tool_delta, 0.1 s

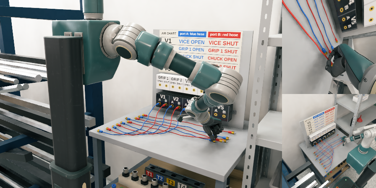R 357 538 1162, 40 88 -24, 50 1 87, 0, tips 18 40 107, 19 52 108, 7 44 66, -10 40 59, -21 40 53. Base. Camera 562, 0 26 97, 100 0 0

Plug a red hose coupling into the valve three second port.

R493525479491499485500t501512492i502489492m500500497r500501497l500501498
